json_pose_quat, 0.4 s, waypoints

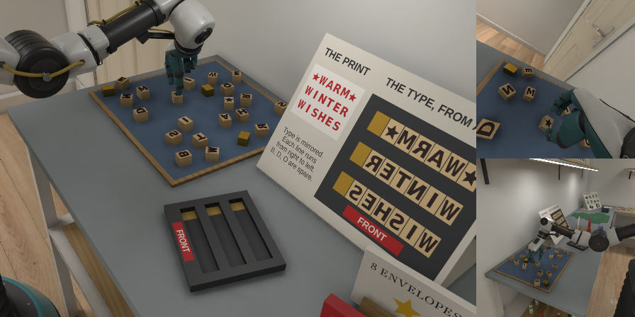R 649 -107 57, 0 1 -100, 38 92 1, 34, tips 15 23 125, 24 72 125, 6 72 125, -10 40 66, -21 39 60. Base. Camera 66 -984 635, 54 59 -60, 77 -64 6
{"arm": {"position": [0.649, -0.107, 0.057], "rotation": [0.002, 0.195, 0.981, 0.004], "gripper": 0.034, "thumb": [0.015, 0.023, 0.125], "index": [0.024, 0.072, 0.125], "middle": [0.006, 0.072, 0.125], "ring": [-0.010, 0.040, 0.066], "little": [-0.021, 0.039, 0.060]}, "base": [0.000, 0.000, 0.000]}

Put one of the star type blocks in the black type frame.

{"arm": {"position": [0.649, -0.107, 0.034], "rotation": [0.001, 0.195, 0.981, 0.003], "little": [-0.021, 0.040, 0.059]}}
